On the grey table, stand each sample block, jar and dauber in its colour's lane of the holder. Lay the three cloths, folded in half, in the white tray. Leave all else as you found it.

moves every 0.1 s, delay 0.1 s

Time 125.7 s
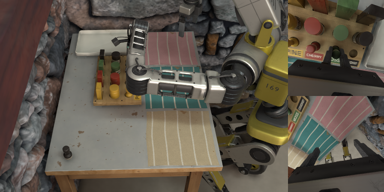C548 R544705532500600500555500584110e605633566 L479741510473596500498500600023e493688438

L501504500
L501504500
L501504500
L501504500
L500500500500500500500
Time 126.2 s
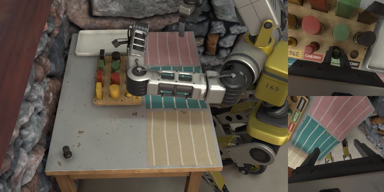C548 R544705532500600500555500584110e605633566 L479743510473596500498500600023e493689438

hold
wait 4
L501500500500500499510
hold
hold
hold
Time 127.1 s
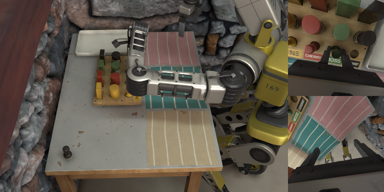C548 R544705532500600500555500584110e605633566 L479743510474597500498500600033e493689439

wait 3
L500496500
L500491500
L500483500
L499475499
L497469495
L494468488
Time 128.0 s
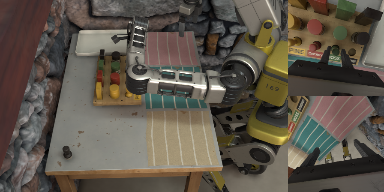C548 R544705532500600500555500584110e605633566 L479734510474597500498500600033e493684438

L489479477
L483493466
L481500460e502500463
L481500460500500500503e504500463
L481500460e506501464
